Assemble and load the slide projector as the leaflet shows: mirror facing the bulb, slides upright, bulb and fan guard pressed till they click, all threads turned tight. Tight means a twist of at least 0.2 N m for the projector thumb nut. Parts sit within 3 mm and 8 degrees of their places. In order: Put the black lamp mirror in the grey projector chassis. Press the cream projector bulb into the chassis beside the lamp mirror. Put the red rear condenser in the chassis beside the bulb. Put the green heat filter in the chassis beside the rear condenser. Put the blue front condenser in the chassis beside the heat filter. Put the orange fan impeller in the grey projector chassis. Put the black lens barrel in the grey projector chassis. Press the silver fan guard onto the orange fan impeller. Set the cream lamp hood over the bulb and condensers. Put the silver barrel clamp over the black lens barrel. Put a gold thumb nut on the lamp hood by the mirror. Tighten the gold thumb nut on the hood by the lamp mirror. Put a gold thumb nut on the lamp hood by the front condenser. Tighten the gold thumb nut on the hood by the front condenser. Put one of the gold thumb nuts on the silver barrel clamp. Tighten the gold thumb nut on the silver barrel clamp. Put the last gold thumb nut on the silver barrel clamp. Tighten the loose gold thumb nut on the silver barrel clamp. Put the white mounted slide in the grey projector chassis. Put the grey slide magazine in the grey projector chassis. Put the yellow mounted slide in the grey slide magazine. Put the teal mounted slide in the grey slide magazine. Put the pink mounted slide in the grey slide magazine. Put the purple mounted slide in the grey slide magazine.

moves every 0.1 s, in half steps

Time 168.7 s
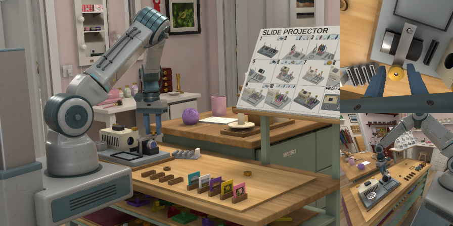C510 R485598719502600500410502543035e490496642

R500500500500550500500
R500500500500596500500
R500500500500622500500
R500500500500626500500e467480511
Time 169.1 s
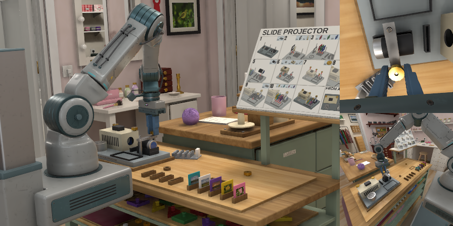C510 R485598719501600500446501584025e485493644

R501500498500626500500
R501500498500626500500
R501500498500628500500
R500500497500628500500
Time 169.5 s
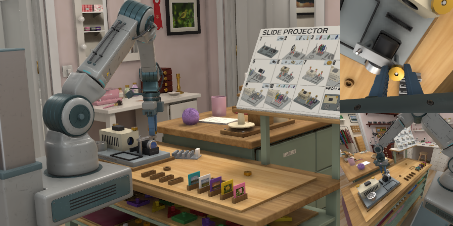C510 R485598720501600500532500595025e477489647

R500500497498628499500
R500500497498626499500
R500500497498626499500
R498500496500626500500
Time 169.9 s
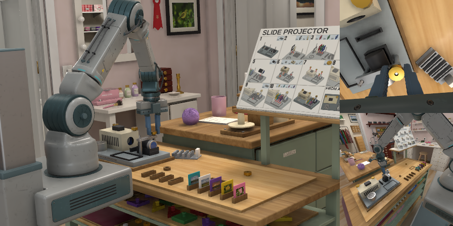C510 R485598720501600500594499534025e469486650

R498500496500626500500
R498500496497626500500
R498500496497628500500
R498500496499628502500
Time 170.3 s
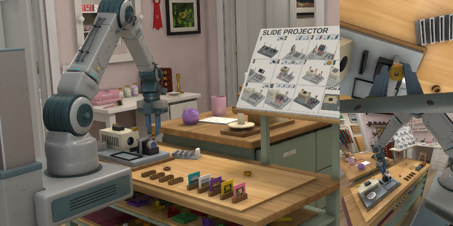C510 R485598720501600500585499448025e461485654

R497500497500626500500
R497500497500626500500
R497500497499626502500
R497500497499626502500
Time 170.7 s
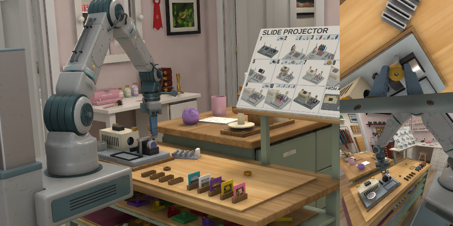C510 R485598720501600500513500401025e453485657

R497500497500626500500
R496500499500628500500
R496500499500628500500
R497498500500610500510
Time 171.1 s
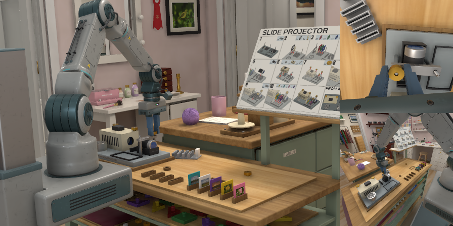C510 R485598719501600500430501428025e445486660

R497498500500526500500
R497500500500434500500
R501502498500384500500
R501500498499374502500
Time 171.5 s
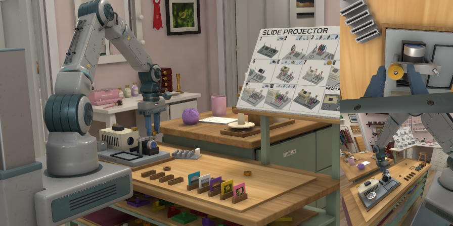C510 R484598719501600500447501415035e447486660

R500500500500374500500e545496481
R500500500500374500500
R500500500500372500500
R500498500500372500500
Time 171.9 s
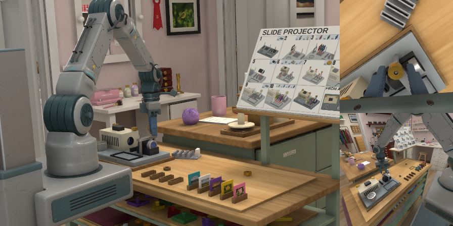C510 R484598719501600500533499406035e455485656

R500500500500374500500
R498500499500374500500
R498500499499374502500
R500500500499374502500
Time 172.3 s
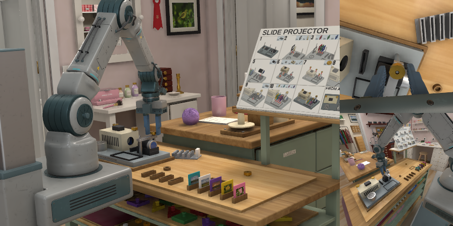C510 R484598719501600500594499467035e463485653

R501500498500374500500
R500500500500374500500
R500500500500374500500
R501502498500374500500
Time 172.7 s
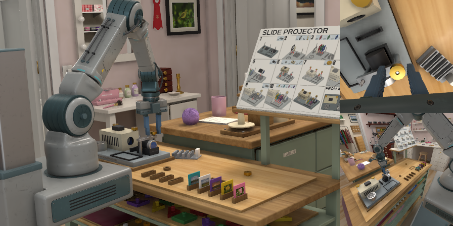C510 R485598719502600499585499553035e471487650

R501500498500374500500
R500500500500374500500
R500500500500374500500
R500500500500372500500
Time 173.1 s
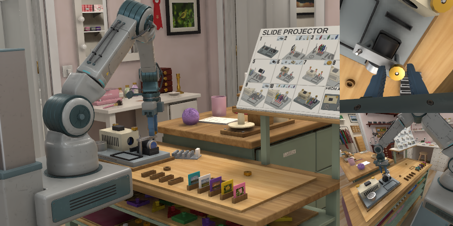C510 R485598719502600500512500599035e479490646

R501500498500372500500
R500500500499374502500
R500502500499374502500
R500500500502382501500
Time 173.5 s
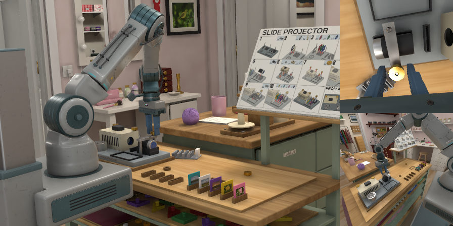C510 R485598719502600499429502571035e487494644

R500500500502424501500
R500500500500470500500
hold
R500500500
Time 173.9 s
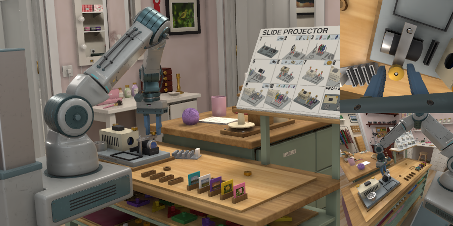C510 R485598719501600500410501543035e490496642

R501500498500508500465
R500500500500550500500
R500500500500596500500
R500500500500622500500
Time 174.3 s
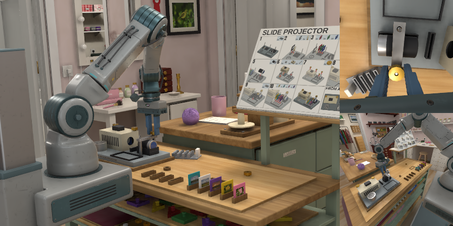C510 R485598719501600500429501570025e487494643

R500500500500626500500e466478513
R501498498500626500500
R501498498498628499500
R501498498498628499500
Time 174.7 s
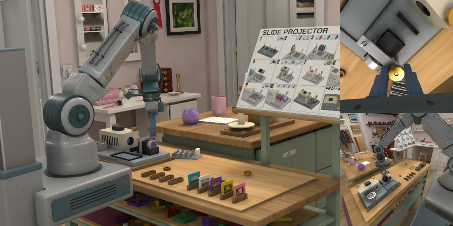C510 R485598719501600500510500599025e479490646

R500498497498626499500
R500498497500626500500
R500498497500626500500
R500498497498628499500
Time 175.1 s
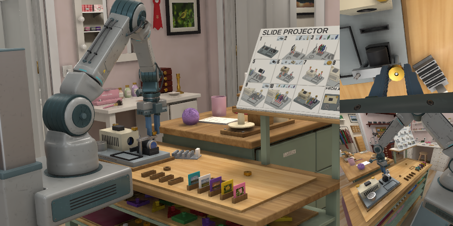C510 R485598720501600500584499555025e471487650

R500498497497628500500
R498498496499626502500
R498498496500626500500
R498498496500626500500
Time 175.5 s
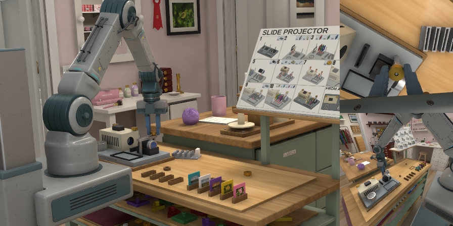C510 R485598720501600500595499468025e463485653

R498498496499628502500
R497498497499628502500
R497498497499626502500
R497498497500626500500
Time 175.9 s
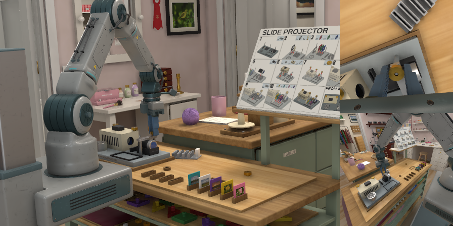C510 R485598720501600500534500406025e455485656

R497498497500626500500
R497498497499626502500e467504514
R497498500499626502500
R497498500500626500500
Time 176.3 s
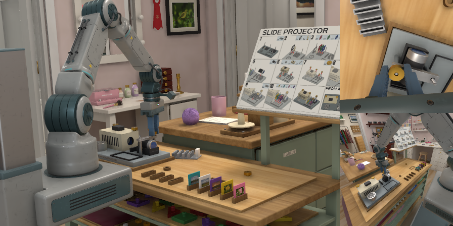C510 R485598719501600500448501414025e448486659

R497498500498610499510
R497498500500528500500
R498500499500436500500
R501500498500384500500
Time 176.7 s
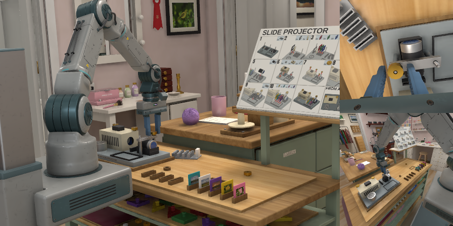C510 R484598720501600500430501429035e446486660

R501500498500374500500
R500500500500372500500
R500500500500372500500
R500500500500374500500
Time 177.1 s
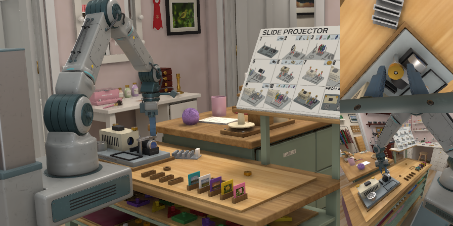C510 R484598719501600500512500401035e453485657

R500500500500374500500
R500500500500374500500
R500500500499374502500
R500500500499374502500
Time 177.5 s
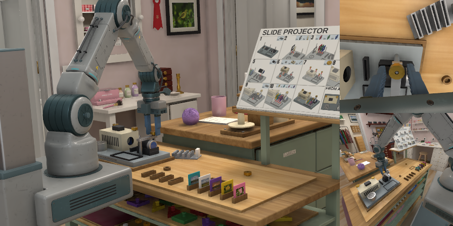C510 R484598719501600500585499447035e461485654

R501500498500374500500
R500500497500374500500
R498500499500374500500
R500500500500372500500
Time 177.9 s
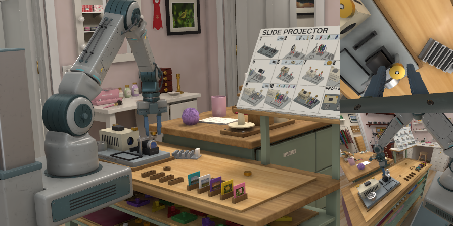C510 R485598719501600499594499533035e469486651

R500500500500372500500
R501500498500374500500
R500500500500374500500
R500500500500374500500
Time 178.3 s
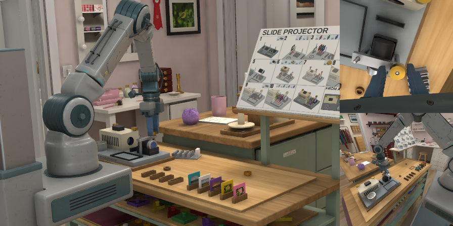C510 R485598719502600500533500594035e476489647

R500500500500374500500e547522482
R501502498499374502500
R503502500499374502500
R500500500502374501500
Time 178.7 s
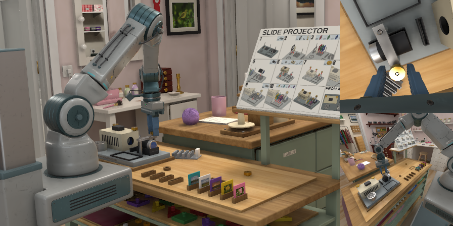C510 R485599719501600499447502585035e486494644

R500500500502382501500
R500500500500424500500
R500500500500468500500
hold
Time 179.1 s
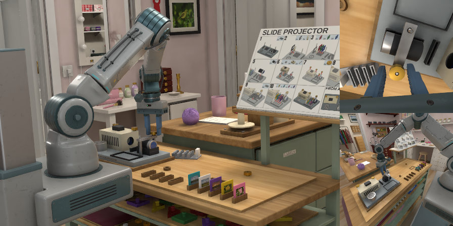C510 R485599719502600500410502543035e491497642

hold
R500500500500552500465
R500500500500602500500
R500498500500626500500
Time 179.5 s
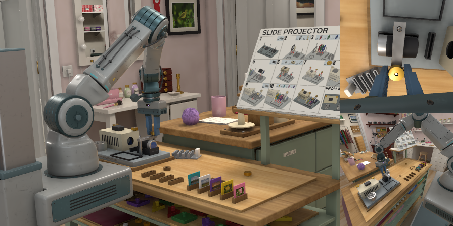C510 R485599719501600500429501570025e488495643

R500498500500626500500
R501498498500626500500
R501498498498626499500
R501498498498628499500
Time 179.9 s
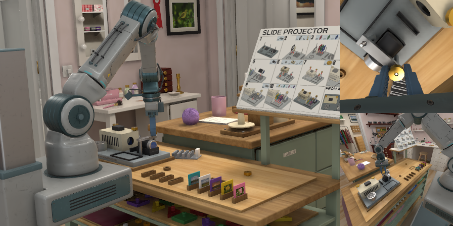C510 R485598719501600500510500600025e479490646

R501498498498628499500
R500498497498626499500
R500498497500626500500
R500498497500626500500
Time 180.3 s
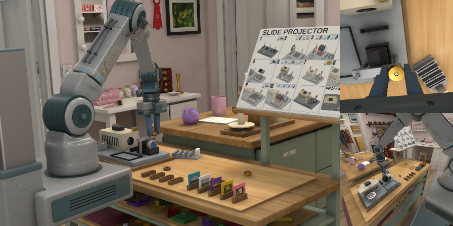C510 R485598720501600500584499554025e471487650

R500498497499626502500
R500498497497628500500
R498498496497628500500
R498498496500626500500
